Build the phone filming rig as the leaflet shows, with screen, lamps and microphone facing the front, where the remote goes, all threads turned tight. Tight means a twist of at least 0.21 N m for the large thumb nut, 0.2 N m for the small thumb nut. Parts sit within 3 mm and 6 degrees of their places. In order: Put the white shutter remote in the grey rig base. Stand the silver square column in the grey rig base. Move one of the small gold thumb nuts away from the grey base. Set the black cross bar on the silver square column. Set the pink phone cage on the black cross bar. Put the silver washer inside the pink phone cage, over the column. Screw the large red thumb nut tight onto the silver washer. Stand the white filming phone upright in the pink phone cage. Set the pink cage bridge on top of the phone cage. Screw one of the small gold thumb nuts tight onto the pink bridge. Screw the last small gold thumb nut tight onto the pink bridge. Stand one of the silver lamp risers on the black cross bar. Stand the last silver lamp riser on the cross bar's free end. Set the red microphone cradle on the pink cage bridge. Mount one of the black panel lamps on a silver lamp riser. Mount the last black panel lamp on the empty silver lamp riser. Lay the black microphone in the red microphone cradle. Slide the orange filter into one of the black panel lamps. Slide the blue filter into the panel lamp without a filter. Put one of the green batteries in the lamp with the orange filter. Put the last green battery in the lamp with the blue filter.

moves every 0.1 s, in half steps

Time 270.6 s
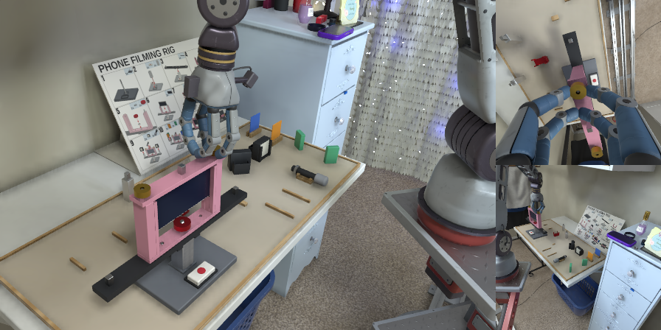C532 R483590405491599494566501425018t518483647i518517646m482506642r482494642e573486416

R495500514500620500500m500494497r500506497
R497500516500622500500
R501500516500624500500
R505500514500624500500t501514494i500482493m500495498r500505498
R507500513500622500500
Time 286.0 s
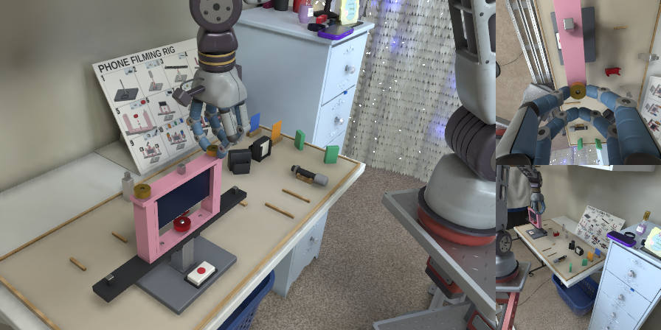C532 R489590412506599508423499564018t517483647i518517646m482506643r482495643e570487415

R500500500500520500500
R502500498500538500500i499476489
R502500498500532500500i499476490
Ri498476490
Ri498476489
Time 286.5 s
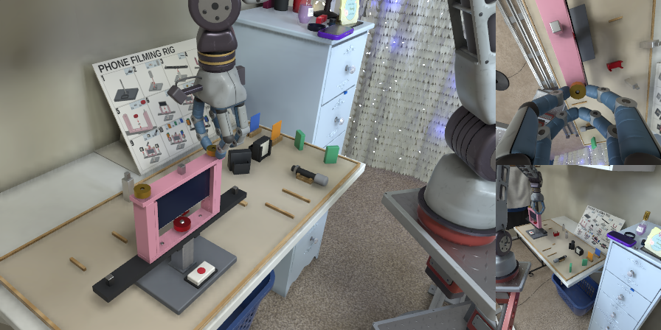C532 R490590411508599507435500576018t517483647i518517646m482506643r482495643e570487415

Ri498476489
Ri498476489
Rt501510497i499487496m500493497r500507497
Rt500499500i500499500m500499500r500501500
Ri500501500m500501500r500499500
hold
Rt500500499i500501499m500501499r500500499
Ri500501500m500501500r500499500
Rt500496499i500505500m500505500r500495500
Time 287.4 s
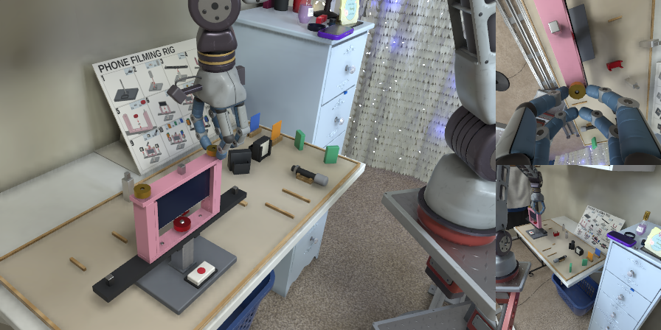C532 R489590412508599507436500577024t517479647i518519646m482508643r482492643e570487415

Rt501494500i500506500m500511502r500488502
Rt501496500i500504500m500512503r500487503
Rt501500500i500501500m500510503r500490503
Rm500506502r500494502
hold
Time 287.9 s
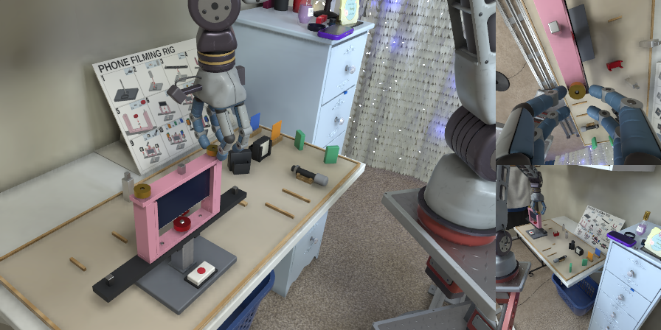C532 R489590411508599507436500577032t518476646i518524646m482522646r482478647e570487415

Rm500502500
Rr500499500
Rm500501500
R500500500500496500500
R498500502500472500500
R494500504500450500500
R496500504500458500500
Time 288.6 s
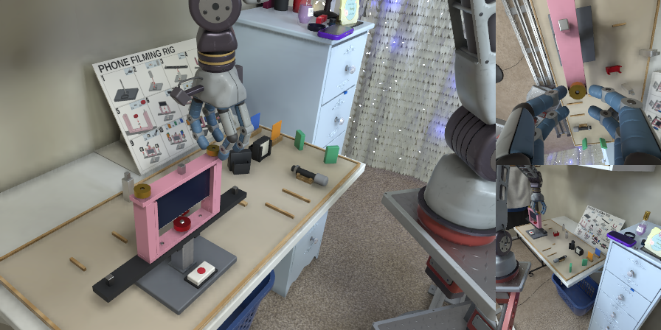C532 R489590412506599508424499564031t518476646i518524646m482523646r482477647e570487415

R498500502500480500500
hold
hold
Rt500501500i500499500m500499500r500502500
Rt500505500i500496500m500495500r500505500
Rt500508500i500492500m500492500
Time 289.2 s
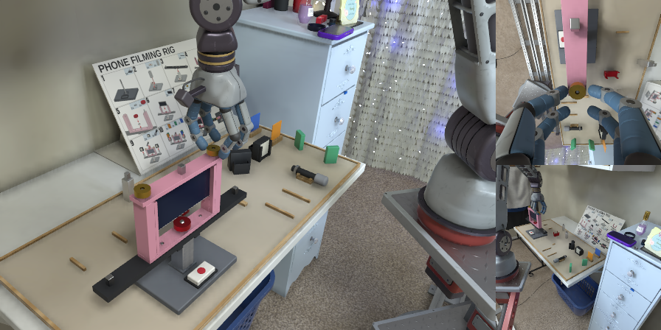C532 R489590412506599509418499557029t518478646i518522646m482522646r482479647e570487415

Rt500504500i500491500m500495500r500505500
Rt500499500i500496500m500495500r500505500
Ri500501500m500496500r500505500
Rt500507498i500492497m500493497r500507497
Rt500518493i500477489m500480490r500520490
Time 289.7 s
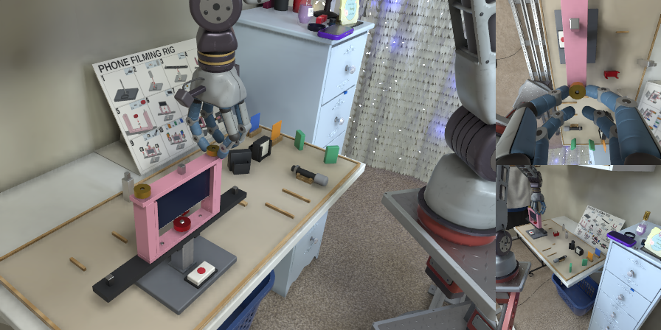C532 R489590412506599509418499558020t518481646i518517646m482511645r482489645e570487415

Rt500526488i500465481m500470482r500530482
Rt500527487i500463479m500474484r500526484
Ri500464480m500477486r500523486
Rt500525488i500465481m500478487r500522487
R500500500500504500500i500466482m500479488r500521488
R502500498500522500500t500524488i500467482
R504500496500544500500t500524489i500467483m500480489r500520489
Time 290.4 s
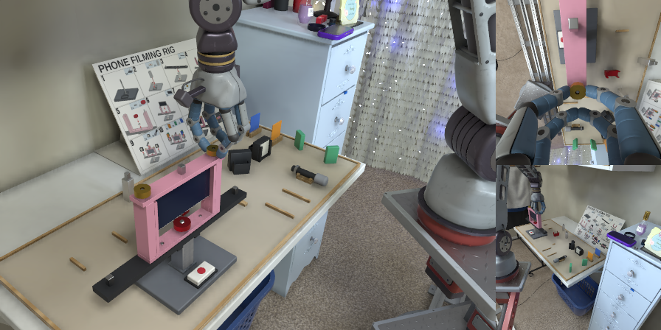C532 R489590412506599508421500562017t518483646i518516646m482505642r482495642e570487415

R504500494500556500500t501523489
R504500494500556500500i500468483
R502500496500538500500
hold
hold
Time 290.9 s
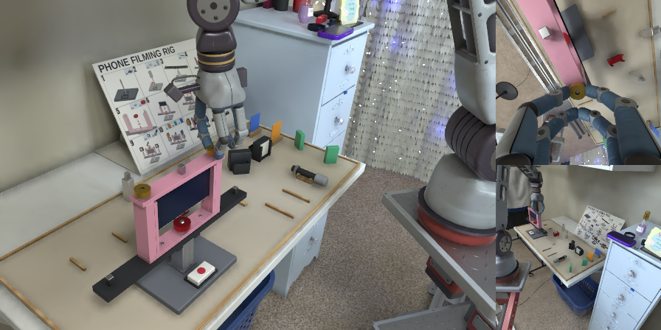C532 R490590411509599506448500585018t517483646i518516646m482505642r482494642e569487415

Ri500468484m500481489r500519489
R500500500
Rt501512495i500483493m500490495r500510495
Rt500499500i500499500m500499500r500501500
Ri500501500m500501500r500499500
hold
Rt500500499
Ri500500499m500501500r500499500
Rt500496500i500504500m500505501r500495501
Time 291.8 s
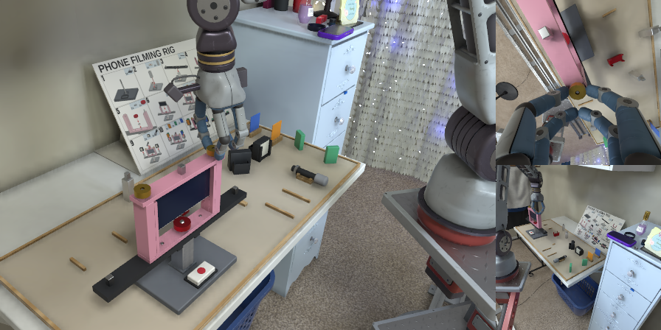C532 R490590411509599506448500585023t517480646i518519646m482507643r482492643e569487415

Rt501494500i500506500m500512502r500489502
Rm500513503r500488503
Rt501499500i500502500m500510502r500490502
Rt500502501m500506502r500494502
Rm500504501
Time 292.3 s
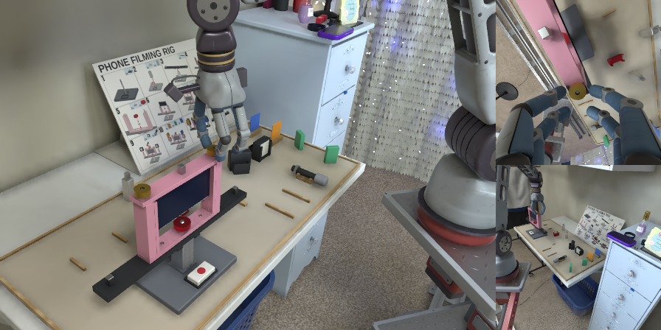C532 R490590411509599506448500585033t518475646i518524646m482521646r482479646e569487415

Rr500498501
Rr500499500
hold
R500498500t501499500i500501501m500502501r500498500
R500494500t501498499i500502500m500503500r500497500
R498486500t500498500i500502500
R492478505500498502500
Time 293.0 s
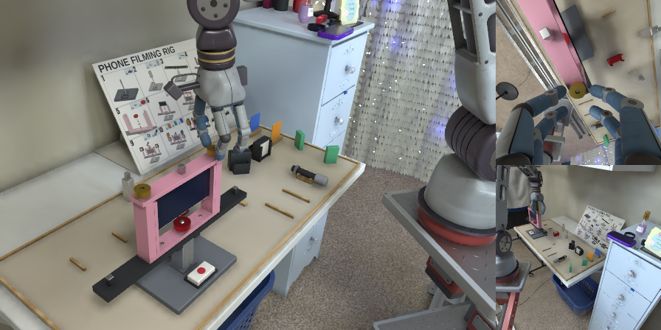C532 R490589411509599506448500585035t519475646i518525647m482525647r482475647e570487415

R481472515498496502500
R459480531498490502500
R438494547498484502500
R421518558496480502500
R415540564496478504500
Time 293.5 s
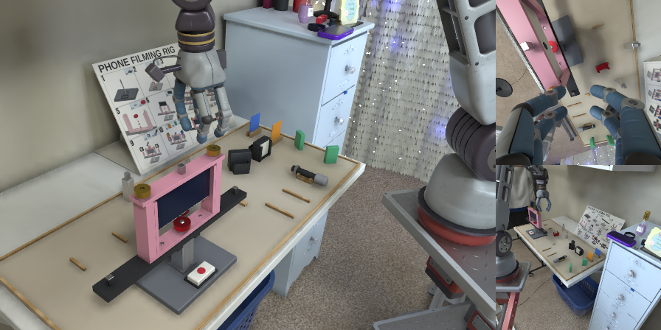C532 R480585418507600505441500581036t518474647i518526647m482526646r482474647e563491418

R413564563496478504500
R417574562498478506500
R419580560498480506500
R421580558498480506500
R419582560498480504500
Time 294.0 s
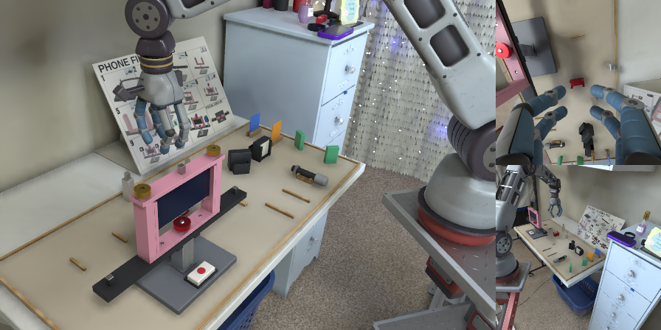C532 R457603435503600502426501567036t518474647i518526647m482526646r482474647e543506426

R419582560498480504500
R426576554498480506500
R434570547498482506500
R451556536500488504500
R468542524500492502500
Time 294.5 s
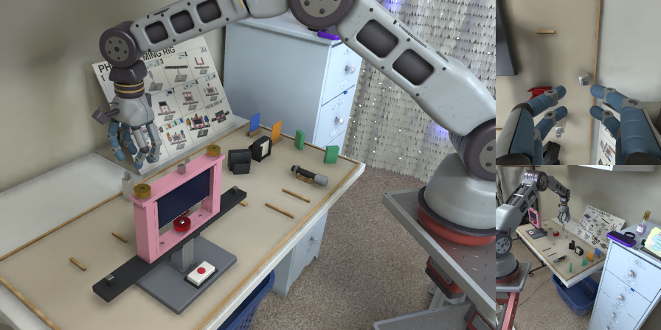C532 R439622448500600500416500555036t518474647i518526647m482526646r482474647e527527434

R485522509
R494512504500498502500
R500506500
hold
hold
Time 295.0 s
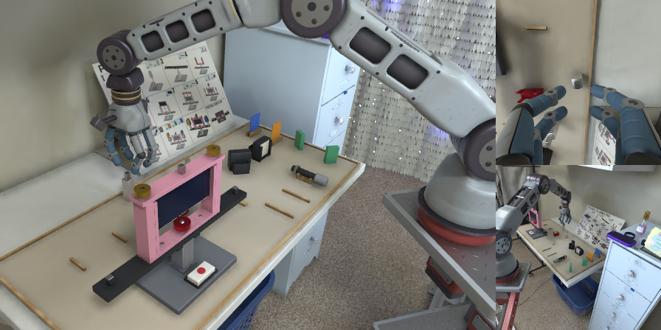C532 R438625449500600500415499553036t518474647i518526647m482526646r482474647e526530435

hold
R500506500
R500512500
R500526498
R500534498500498500500
